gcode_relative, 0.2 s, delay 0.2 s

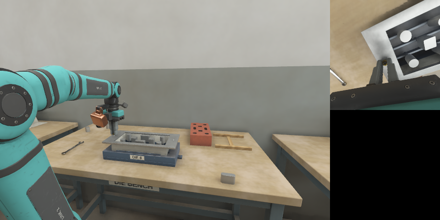R 441 85 112, 0 0 -100, -12 -99 0, 12. Camera -264 -402 408, 94 27 -21, 28 -96 -1

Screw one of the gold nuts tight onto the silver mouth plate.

G91 G1 X0.0 Y0.1 Z0.0 A-0.1 B0.1 C-22.6 S0.2
